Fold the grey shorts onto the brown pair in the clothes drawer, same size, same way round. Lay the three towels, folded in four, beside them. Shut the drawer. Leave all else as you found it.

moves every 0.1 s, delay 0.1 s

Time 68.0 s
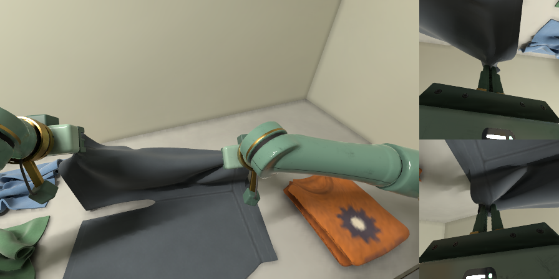C542 R519599342489577563401500483010e597566298 L428577331489571570401500484003e373554257 E495541

hold
L500499499
hold
E503502
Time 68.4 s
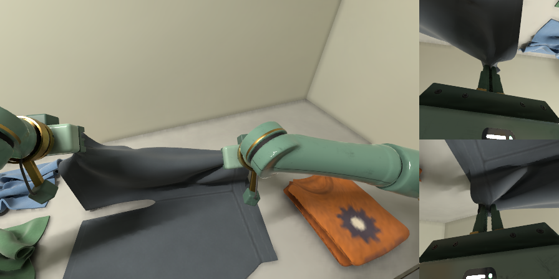C542 R519599342489577563401500483010e597566298 L428576331489571570401500484003e373554257 E495541

E516512
E534525
E544532
E535525
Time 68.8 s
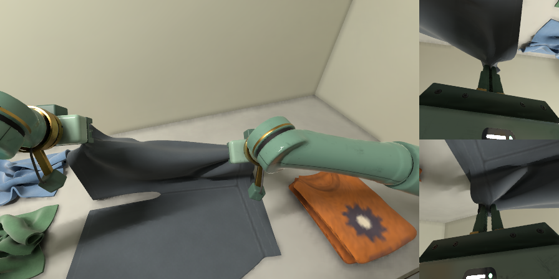C546 R532598340496577564400500494010e604564288 L439575339496571570400500495003e377552272 E502546

hold
hold
hold
hold
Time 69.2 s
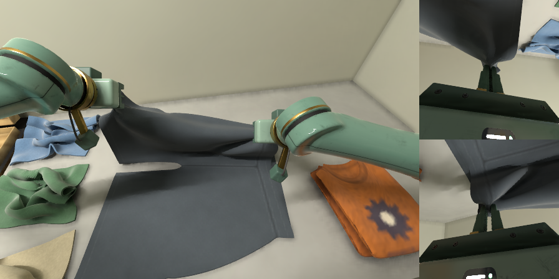C549 R539597338500577564400500501010e608563281 L447574344501571570400500501003e380551281 E506549

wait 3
R500499500 L500500500
R500499501 L501500501 B499500500
R500499502 L501499502 B497500500
R501499503 L501499503 B496500501
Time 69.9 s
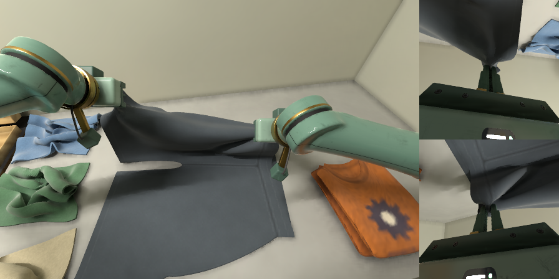C549 R539597339501577564400500501010e607563281 L447574345501571570400500502003e381551281 E506549

R501499504 L501499504 B495500501
R501499505500501500500 L501499506 B494500501
R502499506 L501499507 B493500501
R502499507 L501499507 B492500501
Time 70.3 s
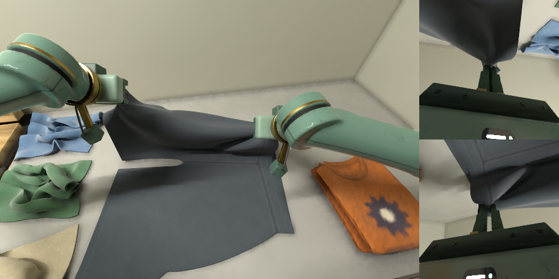C549 R540597342501577564400500502010e607563282 L448574348501571570400500502003e382552283 E506549

R502499508 L502499508e503497504 B491500501
R502499508 L502499509 B491500501
R503499509 L502499510501501500500 B490500501
R503500511 L503500511 B488500501
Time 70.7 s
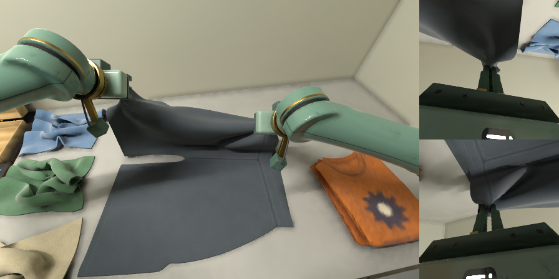C549 R541597345501577564400500502010e606563282 L449574352501571571400500502003e383551284 E506549

R503499511 L503499512 B487500501
R503499511501501500500 L503498512 B487500502
R503499512 L503499513 B487500502
R503500514 L503500515 B485500502
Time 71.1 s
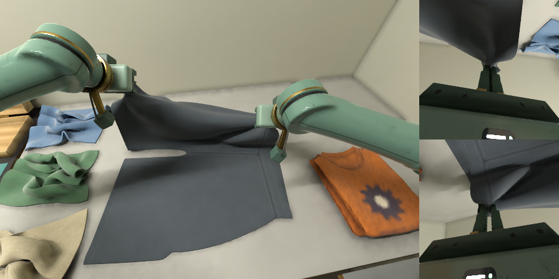C549 R542597351502577564400500503010e605563283 L450574358502571571400500502003e386552287 E506549

R503498513500500500500 L503499515500501500500 B485500502
R504498513 L504498514 B484500502
R504499515 L504499515 B484500502
R504500515500501500500 L504499516 B484500502
